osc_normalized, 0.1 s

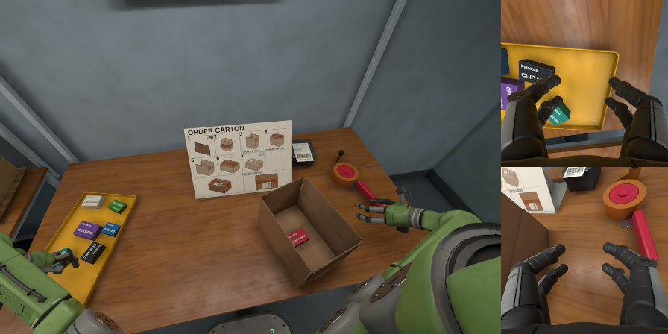R 405 -489 116, 66 33 -68, 22 -94 -25, 56, tips 18 -36 146, 18 36 147, -18 36 147, -18 -36 147. L 358 520 86, 0 0 -100, -98 21 0, 72, tips 18 44 147, 18 -44 147, -18 -44 147, -18 43 147. Base. Camera 105 -13 800, 63 -12 -77, -18 -98 0

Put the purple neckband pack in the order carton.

[0.001, 0.003, 0.001, 0.000, 0.000, 0.000, 0.12, 0.000, 0.000, 0.000, 0.000, 0.000, 0.000, 0.000, 0.000, 0.000, 0.000, 0.000, 0.000, 0.001, 0.003, -0.002, -0.004, 0.002, 0.000, -0.14, 0.000, 0.000, 0.000, 0.000, 0.000, 0.000, 0.000, 0.000, 0.000, 0.000, 0.000, 0.000, 0.072, 0.148, -0.085]
